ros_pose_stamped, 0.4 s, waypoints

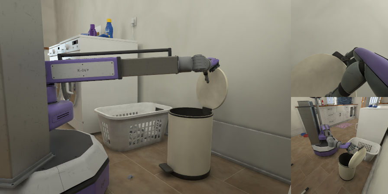R 408 -784 565, 68 -36 -64, 56 -31 77, 65, tips 15 -10 122, 15 104 118, 6 37 87, -9 31 79, -18 32 71. Camera -727 -575 582, 98 13 -14, 14 -99 1
pose: {position: {x: 0.4078, y: -0.7837, z: 0.5646}, orientation: {x: 0.778, y: 0.464, z: 0.218, w: 0.362}}
gripper: {position: 0.0652}
thumb: {thumb_x: 0.0150, thumb_y: -0.0101, thumb_z: 0.1219}
index: {index_x: 0.0154, index_y: 0.1035, index_z: 0.1185}
middle: {middle_x: 0.0065, middle_y: 0.0367, middle_z: 0.0870}
ring: {ring_x: -0.0088, ring_y: 0.0314, ring_z: 0.0787}
little: {little_x: -0.0182, little_y: 0.0322, little_z: 0.0706}

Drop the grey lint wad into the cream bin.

pose: {position: {x: 0.3783, y: -0.7285, z: 0.5436}, orientation: {x: 0.763, y: 0.525, z: 0.216, w: 0.309}}
gripper: {position: 0.0521}
thumb: {thumb_x: 0.0150, thumb_y: 0.0007, thumb_z: 0.1220}
index: {index_x: 0.0154, index_y: 0.0941, index_z: 0.1216}
middle: {middle_x: 0.0065, middle_y: 0.0367, middle_z: 0.0869}
ring: {ring_x: -0.0088, ring_y: 0.0312, ring_z: 0.0780}
little: {little_x: -0.0177, little_y: 0.0324, little_z: 0.0707}
